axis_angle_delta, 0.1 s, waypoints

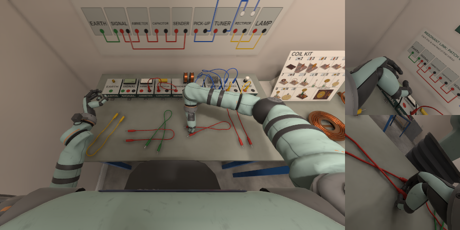R 359 -97 -3, 0 -1 -100, -100 3 0, 3, tips 15 27 90, 15 49 91, 5 37 62. L 433 292 199, 76 -65 0, -65 -76 0, 11, tips 15 -23 90, 14 -57 91, 5 -37 62. Base. Head 0 55. Camera 104 1 576, 50 0 -86, 0 -100 0

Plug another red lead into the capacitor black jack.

right position: 0.1 0.0 -0.2; rotation: 0.98 0.15 -0.11 0.6; gripper: 0.0; thumb: 0.1 0.6 -0.4; index: 0.1 -0.7 -0.4; middle: 0.0 0.0 -0.1
left position: 0.0 0.0 0.0; rotation: -0.02 1.00 -0.03 0.3; gripper: 1.2; thumb: 0.0 0.1 0.0; index: -0.1 -0.1 0.0; middle: 0.0 0.0 -0.1
base: 0.1 0.1 0.0
head: 0.0 -0.1
